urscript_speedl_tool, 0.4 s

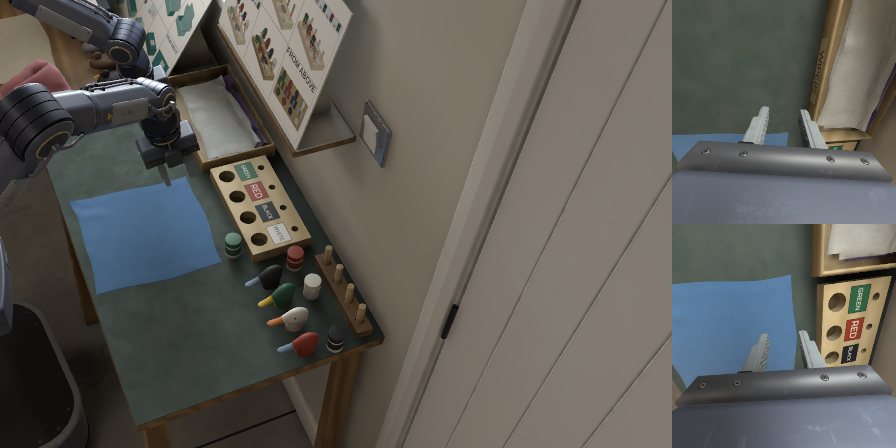R -186 1266 1158, 17 98 8, 89 -19 41, 39. L -258 1265 1314, 17 98 8, 89 -19 41, 40. Base. Camera 1362, 8 76 64, 99 -11 0

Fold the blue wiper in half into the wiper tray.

speedl(in_tool([-0.176, -0.132, 0.009, 0.24, 0.00, 0.04]), a=5) # right
rq_move(150) # right
speedl(in_tool([-0.175, -0.127, 0.008, 0.25, -0.01, 0.03]), a=5) # left
rq_move(151) # left
set_base([0.000, 0.000, 0.000])
